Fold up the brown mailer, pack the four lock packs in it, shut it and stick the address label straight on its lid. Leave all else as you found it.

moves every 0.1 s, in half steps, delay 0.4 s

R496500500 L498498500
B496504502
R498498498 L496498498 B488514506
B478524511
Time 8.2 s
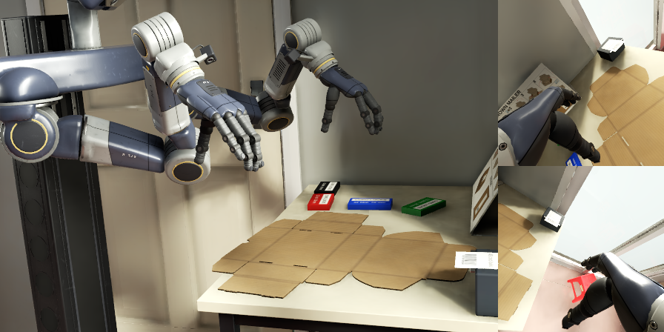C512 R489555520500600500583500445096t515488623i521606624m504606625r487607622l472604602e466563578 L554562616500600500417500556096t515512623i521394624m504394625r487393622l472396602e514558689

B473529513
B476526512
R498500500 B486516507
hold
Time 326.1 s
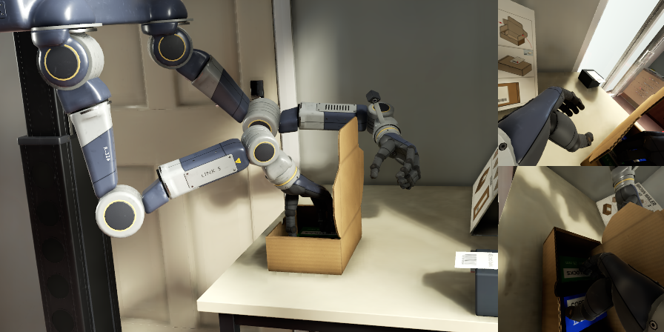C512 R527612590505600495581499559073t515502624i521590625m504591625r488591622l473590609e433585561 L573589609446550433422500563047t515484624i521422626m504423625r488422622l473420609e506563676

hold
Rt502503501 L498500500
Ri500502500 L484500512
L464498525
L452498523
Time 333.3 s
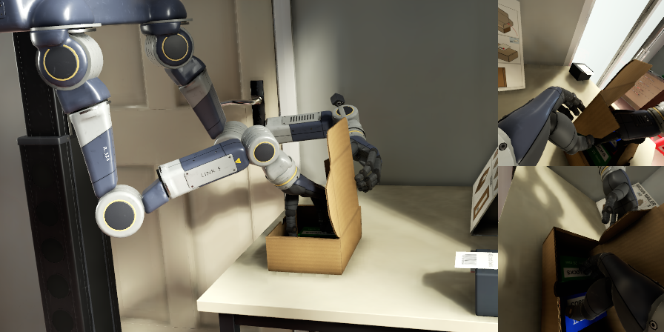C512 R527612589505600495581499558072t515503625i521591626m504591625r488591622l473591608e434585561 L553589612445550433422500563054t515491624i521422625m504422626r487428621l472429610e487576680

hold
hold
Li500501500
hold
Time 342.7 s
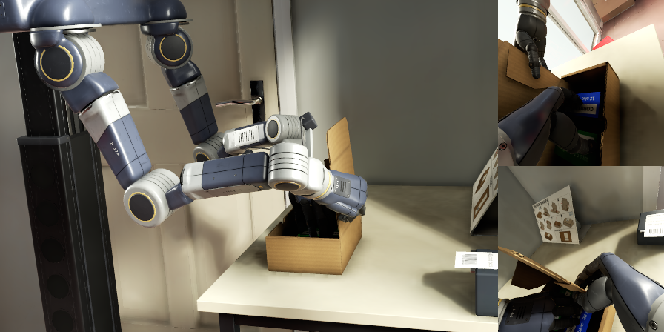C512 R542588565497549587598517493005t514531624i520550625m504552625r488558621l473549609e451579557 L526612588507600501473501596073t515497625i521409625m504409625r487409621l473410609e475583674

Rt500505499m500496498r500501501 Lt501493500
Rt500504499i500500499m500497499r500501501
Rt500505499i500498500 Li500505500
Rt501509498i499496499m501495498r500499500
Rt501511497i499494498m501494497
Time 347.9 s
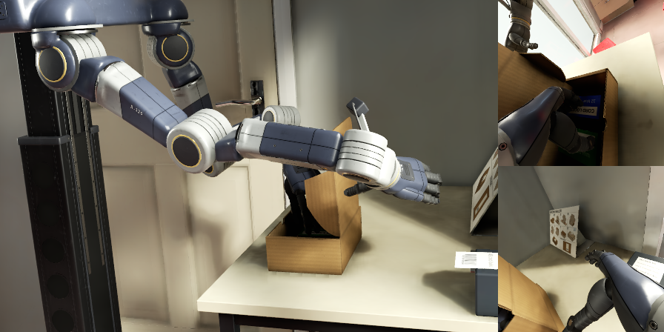C512 R560578542485557581598500519096t515473614i521619616m504620617r487620614l472616593e477549535 L523604590507600501473501596064t516491625i521413626m504409625r487409621l473409608e475583675

R511496536t500504503 L498508591465530505500t500501500
R511496536t500511505i500493503m500496501 L514520595463534502500
R511498536t500500501i500499500m500499500 L526526595461534502500
R511496536t500499500i500501500 L530526594461534502500
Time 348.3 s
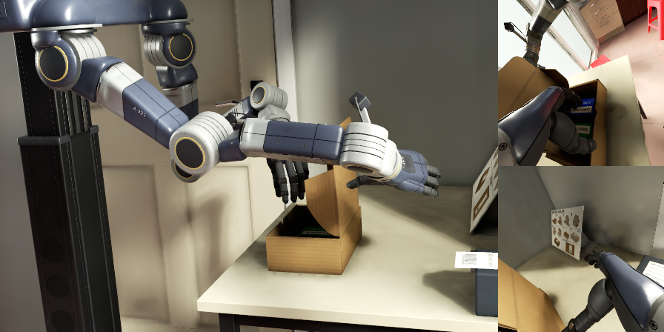C512 R563577550485557581598500519096t515472614i521618617m504618618r488618615l472615594e478551539 L514593604503599487484513598071t515496625i521410626m504409625r487409621l473409608e457586671

R507496531t500497499m500502500 L535524576467528503500
R502496516i500502499 L542522541477518503500
L550520506488510500500
L556518476496504499500e565476536
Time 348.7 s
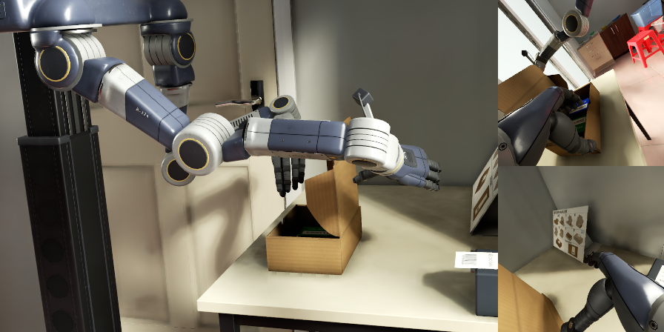C512 R566576558485557581598500518096t515480618i521613619m504616619r488618615l472615594e478552543 L516596622495591460507541591073t515497625i521409626m504409625r487409621l473409608e453587670

L552520465e557478523
L532528475500500498500
L514532486
L503532494
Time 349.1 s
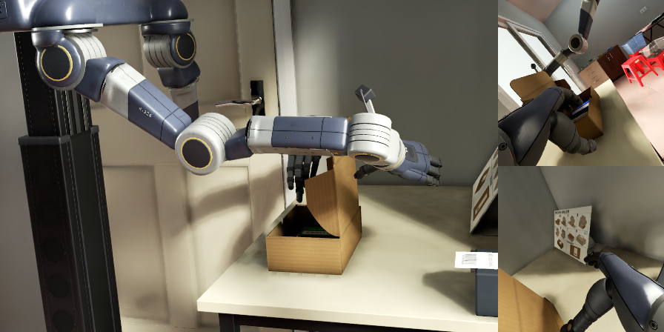C512 R567576563485557581598500519096t515477617i521617618m504618619r488618615l472615594e479552546 L525601632486582444519557580073t515497625i521409626m504410625r487409621l473409608e466583683

L498530500
L496528499
R498500500 L496526499
L496524497i499505500m501504501
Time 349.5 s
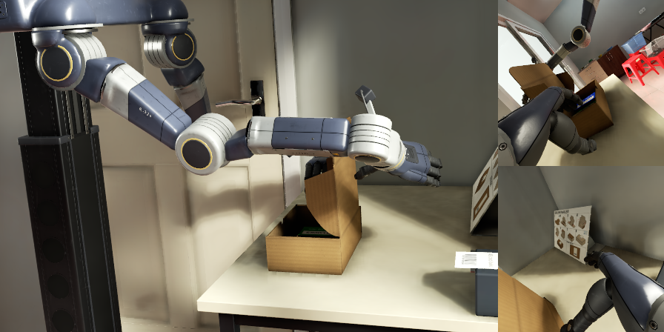C512 R567576562485557581598500518096t515477617i521617617m504618619r488618615l472615594e479552546 L534607626486582444520558579073t515497625i521409626m504410625r487409621l473409608e475579686

Li499508501m501506502
Li500510501m501508502r501503500
Li500511502m501510502
Li500512501m501511501
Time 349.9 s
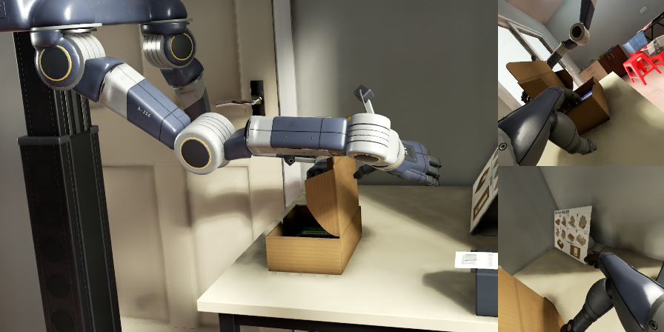C512 R567576562485557581598500518096t515477617i521617617m504618619r488618615l472615594e479552546 L534610627487581442520559578078t515497625i521404625m503404624r487407621l473409608e475579685

Li499513501m500512501r500503501
R498498498 Li499514501m500513501r500503501
Li499514501m500513501
R498498498 Li499515502m500513501
Lm501514501
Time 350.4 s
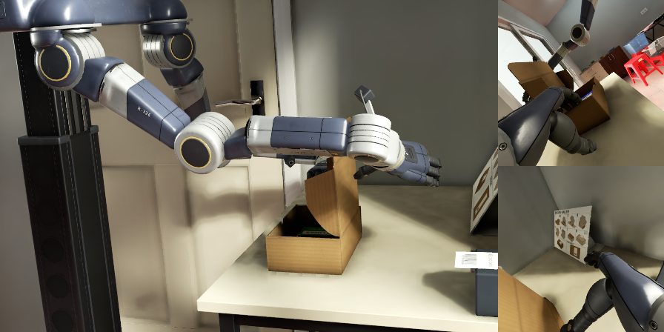C512 R567576562485557581598500518096t515477617i521617617m504618619r488618615l472615594e479552545 L534611627487580441520561577078t515497625i522404624m504404625r488408621l473409608e476579685

Li499515501
Li499516501m501514501
hold
R488498510492502499500 L496516499i499516500m500515500
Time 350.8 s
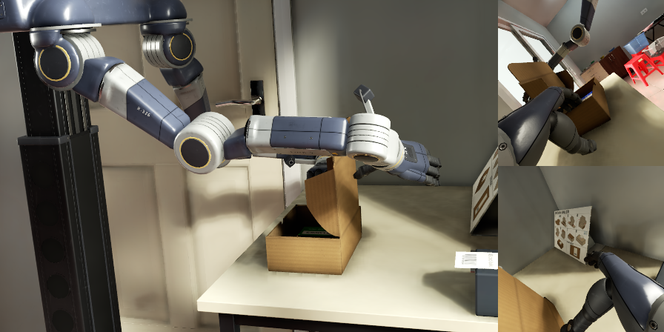C512 R567576562485557581598500518096t515477617i521617617m504618619r488618615l472615594e479552545 L534610626487579441520561577076t515497625i521406625m504406625r488409622l473409608e476580685

R472494524482506497500 L496510499i499517501
R463490533476510496500 L496506499
R458492536472512498500 L498504502r500499500
R455496540468512497500 L499506504i500513500r500498500
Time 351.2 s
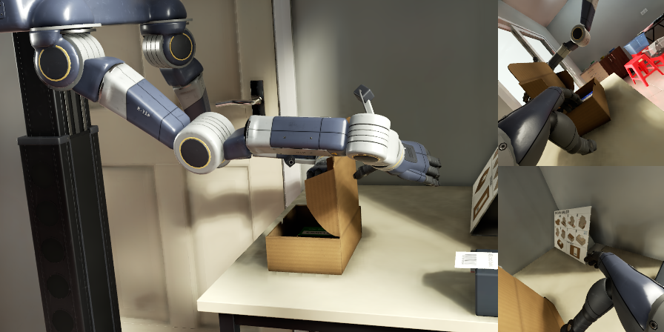C512 R566576562485558580598500518096t515477617i521617617m504618619r488618615l472615594e479552545 L534610626487579441520561577075t515497625i521407625m504407625r488410622l473409608e476579685

R455504546466512497500 L499514504
R454510550466514499500 L497524504i500510499m501507499
R457518554468516499500t501499499 L497532504i500509499
R463524557468516499500t502498499 L498540502m501508500
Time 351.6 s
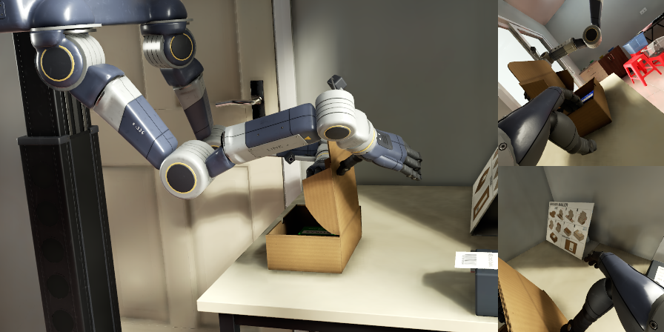C512 R558575568493573568600501510096t515477617i521617617m504618619r488618615l472615594e470565553 L534609626486580442521559578069t515497625i521413626m504413626r488410622l473409608e475580685

R467532560467516501500 L498538502m501510500
R471538558467516503500t502498499
R475544557469518505500t502498499 Li499517501m500515500r500502500
R480548554469518505500 Li499519502
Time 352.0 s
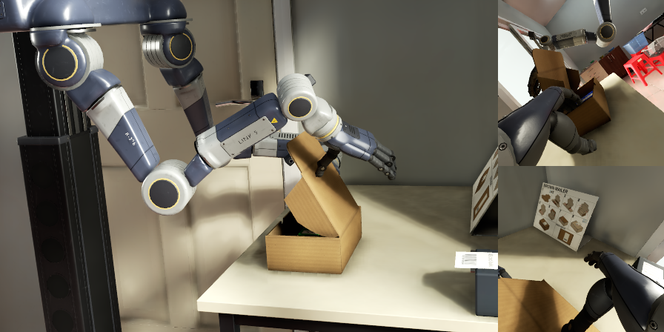C512 R549578578501588547600500498096t514478617i521617617m504618619r488618615l472615594e459575560 L534610626487580441521560577075t515497625i521407625m504408625r488408622l473409608e476579685

R484552550469516505500 Lm500517501
R488554549471514506500t502499500 Li499521502m501518501r500503499
R485548544477512505500t503500500
R478538537483510505500t502500500 Li500523501m501520500r500503500
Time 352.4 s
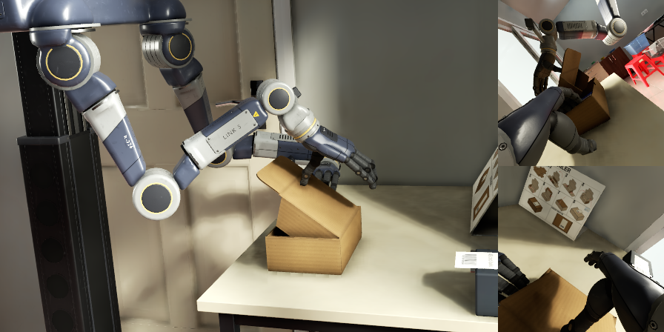C512 R542587590503597524599501484096t515476616i521617617m504618619r488618615l472615594e451579565 L534611627487579440520562576077t515497625i521405624m504405624r488407622l473409608e476579685

R471528532489508504500t501501500
R465520529494506501500 Li500524500m501521500
R460516522496504497500t501501500 Li499525500
R457514518496500489500 Li499525499m501522499
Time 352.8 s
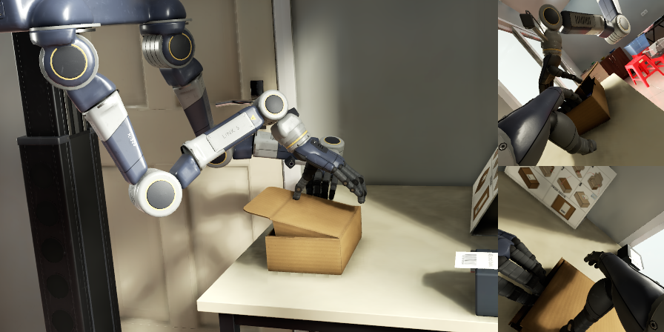C512 R539598599501600505597501474096t517475616i521617617m504618619r488618615l472615594e450579570 L534611627487578439521562576078t515497625i521404625m504405625r488409621l473409608e476579685

R459518516493500479500 Li499525500
R466522513490500472500t500500501 Li500525499m500522498r499501500
R479524507490500470500 Lm500522498r500499500
R496526499490500470500
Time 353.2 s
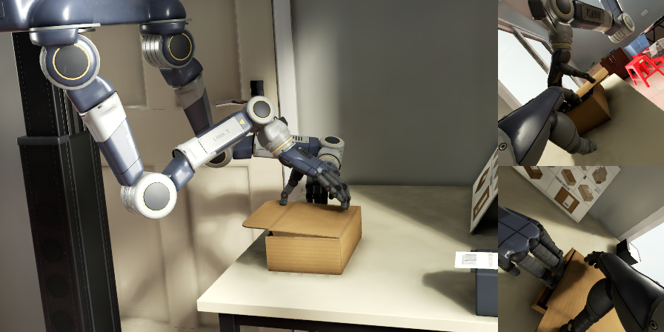C512 R531601605502600500595498470096t517477616i521617617m504618619r488618615l472615594e446581571 L534610627487578439520562576076t515497625i521406625m504406625r488410621l473409608e476579685

R502526498491500476500t498500500 Li500525499m501522498
R502520498493500481500t497501500 Lr500499500
R496516501494500485500
R486518502496500487500
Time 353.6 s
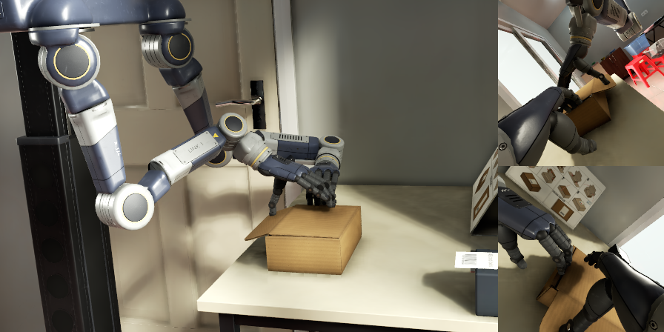C512 R525604607522597494593477471096t518476617i521617617m504618619r488618615l472615594e435585568 L534610627486578439520562576074t515497625i521408625m504408625r487410621l473409608e476579685

R483518503496500489500t498500500 Li500526500m501522498
R483516503496500489500
R485516504494500487500 Li500527500
R490514502494500485500t499501501 Li500527499
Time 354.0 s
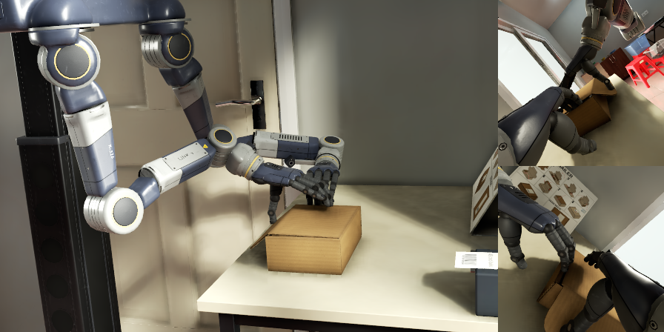C512 R524606608533594490589465472096t516477616i521617617m504618619r488618615l472615594e430586566 L534610627486578439520562575074t515497625i521408625m504408625r488409622l473409608e476579685

R496510499494500485500t499501501 Li500527499
R500510498494500485500 Lm501523497
R502510498498500490500 Li500527499
Rt500502501 Li500527498
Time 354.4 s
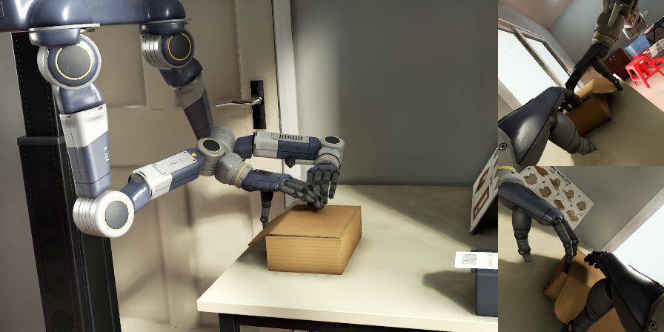C512 R520609609541590487586457473096t515476616i521617617m504618619r488618615l472615594e425587564 L534610627486578439520562575074t515497625i521408625m504408625r488409621l473409608e476579685

R504502499
Rt501502500 Li500527498
Li500527498m500522497
hold
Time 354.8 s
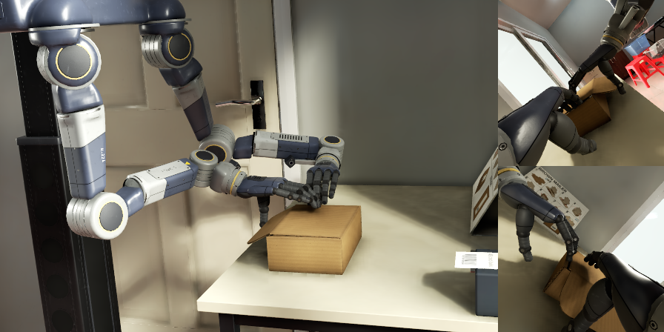C512 R519610609549586485582449474096t514476617i521617617m504618619r488618615l472615594e422587563 L534610627486578439520562575074t515497625i521408625m504409625r488409622l473409608e476579685

R504502501498500500500t501500501i500498502m500497502r500498502l500497502
R504498501497498493500t500499500i500490506m500488506r500490506l500490508
R506492501496498485500i500488507m500487506r500488506l500489508
R510488498496498487500i500487506m500487504r500487505l500490507
R515486496497498491500t500508503i500499499m500502498r500497502l500498501
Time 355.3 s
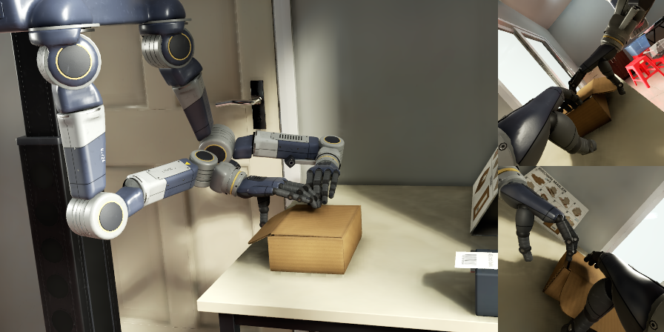C512 R519610609549586485582449474096t515477617i521617617m504618619r488618615l472615594e422587563 L534610627486578439520562575073t515497625i521409625m504410625r488409622l473409608e476579685

R517480495499500494500i500502498 Lm501520498
R521474493
R526472492502502500500i500502499 Li502526499
R528470490503502507500 Lm501519498
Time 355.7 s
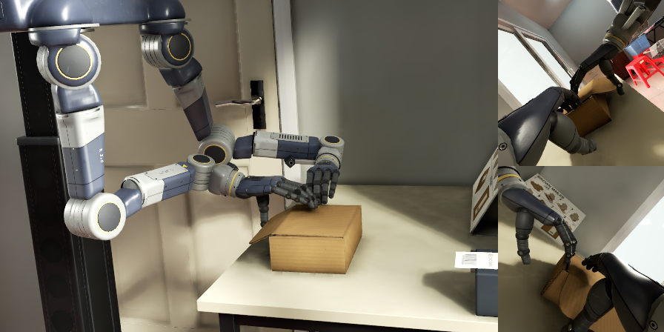C512 R520608609554582484579443477096t515476616i521606624m504605625r488606621l472604602e421587562 L534610627486578439520563575072t515497625i520410625m504410625r488409621l473409608e476579685

R530470490506502513500 Lm502518498
R534472491507502519500t504506503 Lm502517498
R533470493506502515500t505508504i500499501 Li503524499m502515499
R533468495t506509504i500498501m500499501
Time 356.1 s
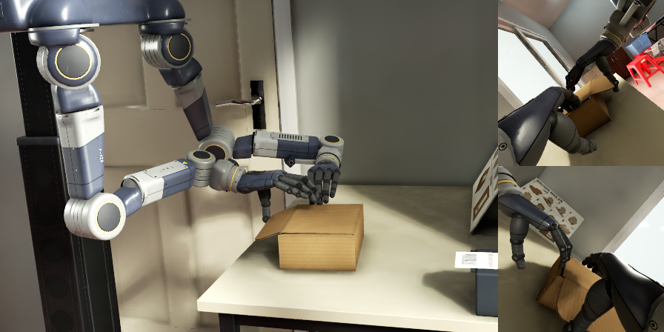C512 R521604608555582483578442478096t511479617i521608622m504610622r488607622l473602604e421587562 L535610627487578439519562576071t515497625i519410625m503412625r488409622l473409608e476579685

R531472495 Li503522499m502513500
R531478493t507509504i500499500 Li503522499m503512500
R534488491t507504502i500502499m500501499
R532496491t507504502m500501499 Li503521499m503511500
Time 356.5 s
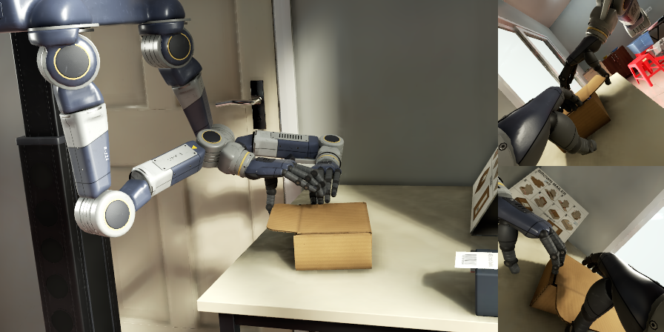C512 R524599607544589486585454476096t508479617i521608622m504610622r488607622l473602604e426586565 L535609627488578439519562576070t515497625i519412625m503413624r488409622l473409608e476579685

R528504492 Li503521499m502511500
Li503520500m502510501
Lm502510501
Lm501510501
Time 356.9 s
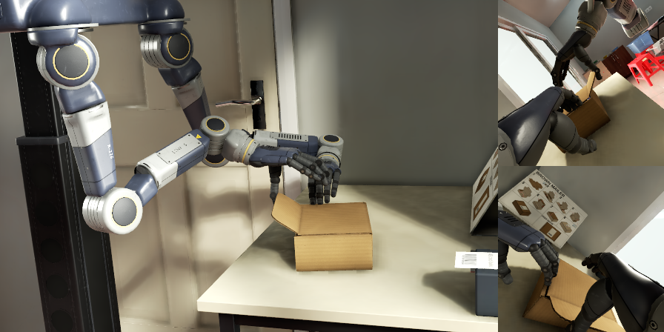C512 R527593606544589487586455476096t508480618i521607622m504609623r488607622l473602604e430586566 L535610627488578439518562576070t515497625i520412625m504413625r488409621l473409608e476579685

Lm501510501
Li501521500m501509501
Li501520500
hold
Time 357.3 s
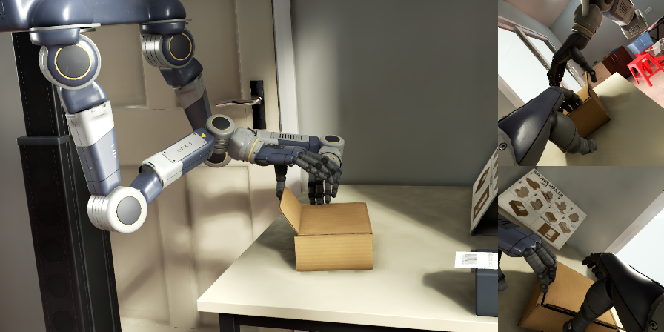C512 R529593606544589487585454475096t512482619i521608622m504610622r488607622l473602603e431586566 L536610627488578439518562576071t515497625i522410626m505411625r488409621l473409608e476579685

Lm501509501
Lm501508501
hold
hold
Lm501508501
Li501520499m501507501
hold
hold
Lm501507501
Li501520500
Lm501506502
hold
Li501520500
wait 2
Lm502506502
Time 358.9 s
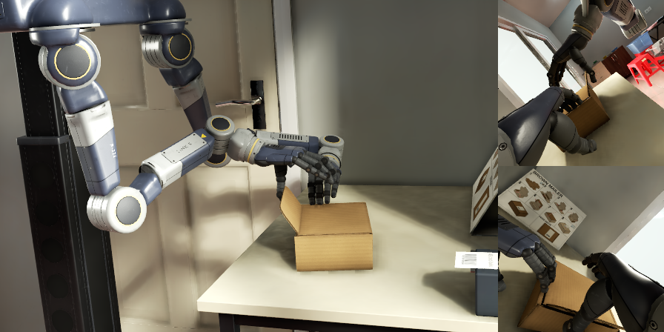C512 R530593606545589487585454475096t513482619i521608622m504610622r488607622l472603603e431586566 L535610628488578439519562576073t515497625i521409625m504410625r488409621l473409608e476579685

Li501521500
hold
Lm502505502
hold
hold
hold
Li500522500
hold
hold
hold
hold
Li501522500
Lm502505503
Lm502504503
hold
Li501523500
hold
hold
hold
Lm502504502
hold
Li501524500
hold
hold
Li501524499
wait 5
Lm502503502
hold
hold
Li502524499
Lm503503502
hold
Lm502502502
hold
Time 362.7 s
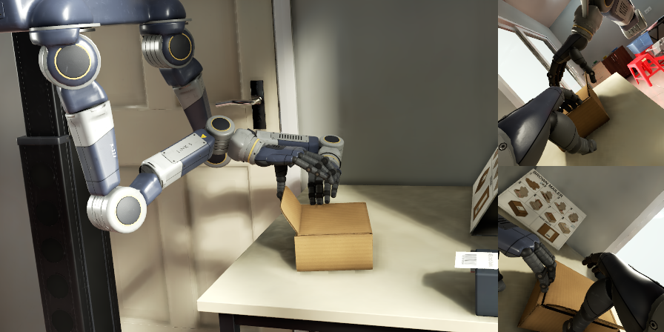C512 R530593606545589487585453475096t513483619i521608622m504610622r488607622l472604603e431586566 L535610628488578439518562576073t515497625i522409625m504410625r488409621l473409608e476579685

Li500524498
hold
hold
hold
Li501524499m502502502
hold
Lm502501502
hold
hold
Lm501501502
Li500525500
hold
hold
hold
Lm502501502
hold
Li501526499
hold
hold
hold
hold
Li501527499
hold
hold
Li501527498
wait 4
Lm502501503
hold
hold
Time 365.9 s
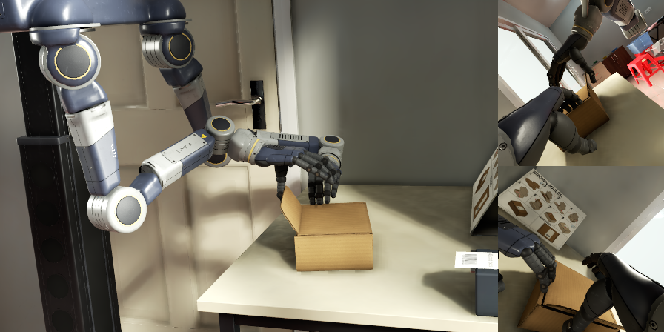C512 R530593606545588487585453475096t513483619i521608622m504610622r488607622l472604603e431586566 L535610628488578439519562576073t515497625i521409625m504410625r488409622l473409608e476579685

hold
hold
Li501527499m502500503
Lm502500502
hold
hold
Lm502500502
hold
hold
hold
hold
hold
hold
Lm502499502
hold
hold
Li500528498
hold
hold
hold
hold
hold
hold
Li501528498
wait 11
Li500529498
hold
Lm502498502
hold
hold
hold
hold
hold
hold
hold
hold
hold
Li501529498
Lm501498502
hold
hold
hold
hold
hold
hold
hold
hold
hold
hold
R489504504500486500500t499502501 L491536491m502497502
R472504510500472500500t502500501i500501500m500501500r500502499l500503498 L493536491
R466498511500468498500t502497499i500505498m500504498r500506496l500505496 L494534489
R468490509500472498500t501494497i500507496m500506497r500508495l500507495 L494534489
R473476506500484500500t499494497i500507496m500506497r500509494l499510493 Li499530498m500498502
R480464501t499496498 L493536491
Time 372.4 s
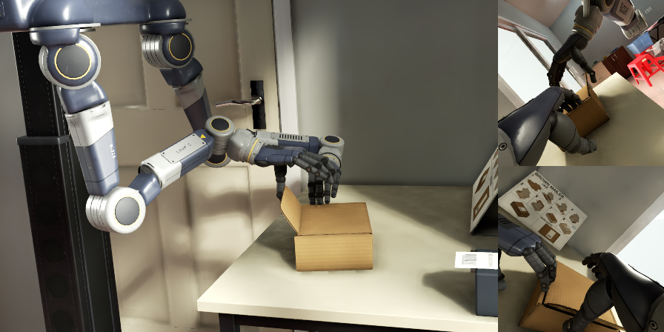C512 R529593606545589489586454479096t513483619i521608622m504610622r488607622l472604603e429586565 L536610628488578439519562576073t515497625i521409625m504409625r488409621l473409608e476579685

R484454500502502500500t501498499 Lm499498502
R486452496502508500500
R493470495l500501499 Lm498498502
hold
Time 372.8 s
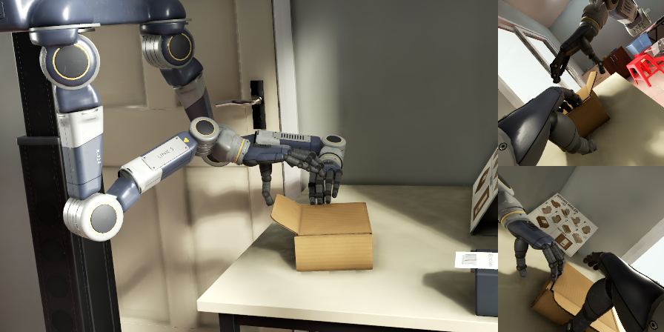C512 R522591609547588497588453496096t514478618i521615619m504616619r487615617l473609599e420587562 L536610628487578439519562576073t515497625i522409625m506409625r488409622l473409608e477579686

hold
hold
Li499531497
hold
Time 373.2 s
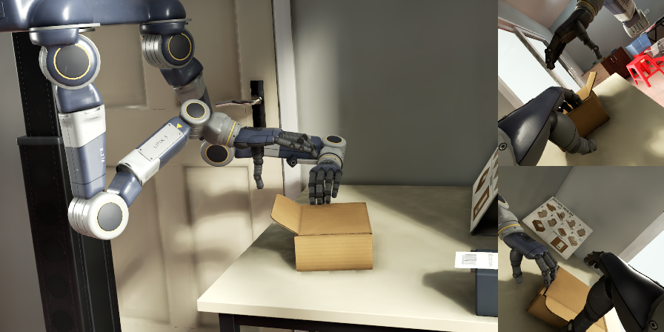C512 R518582609547588497588453493096t515477617i521617618m504617619r487618615l472614595e423587563 L536610628487578439520562576073t515497625i522409625m505409625r488409621l473409608e478579686

R505504497
hold
Lm499498502
hold
Li500531497
R504502499
R519504495
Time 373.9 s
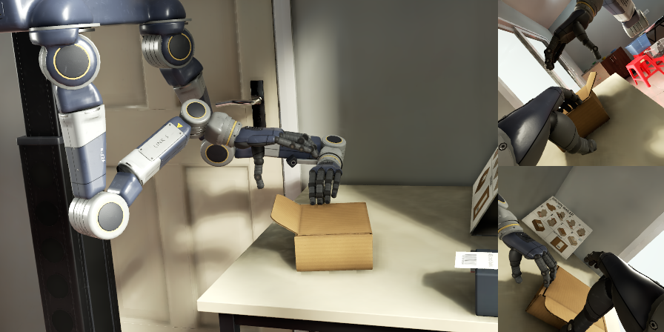C512 R519582609547588496588453493096t515477617i521617618m504617619r487618615l472613596e423587563 L536610628487578439520562576073t515497625i521409625m504409625r488409621l473409608e478579686

R537508494 L495534491
R541514494 L495520491514500502500m499498502
R535516493 L493502493514496502500
R525520494 L492492499512488500500
R514522498 L491488505510478500500e452516495
R504516501 L493490509508476499500i500519498m499493501
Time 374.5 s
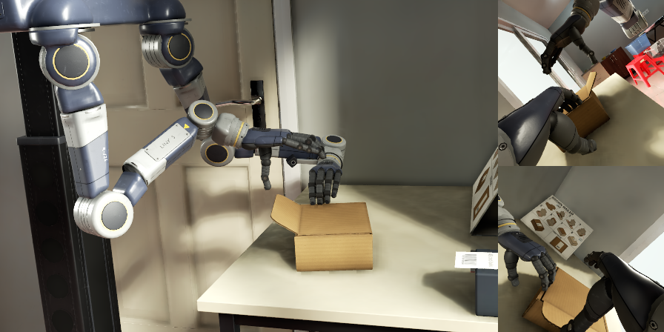C512 R524583608547588496588453493096t515477617i521617618m504617619r487618615l472613596e425587564 L536610628487578439520562576073t515497625i521410625m504409625r488409621l473409608e478579686

L493494509504478499500i500514498m499490500
L493506505504484501500i500505500m500498499
L496514499502494500500i500488502m501502499
R498500498 L496518497i500478502m501503499
